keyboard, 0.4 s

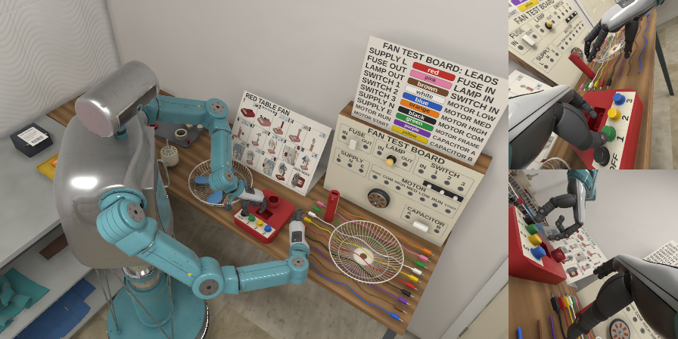R 191 1189 880, 30 70 64, -11 -65 76, 96, tips 15 -12 123, 21 106 124, 4 106 125. L 29 1207 971, 6 100 1, -97 6 -25, 20, tips 15 -22 124, 15 -71 126, 7 -44 74. Base. Camera 1281, 2 71 70, 100 -2 0

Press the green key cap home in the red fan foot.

L> d11 f1 w2 i1 l4 x1
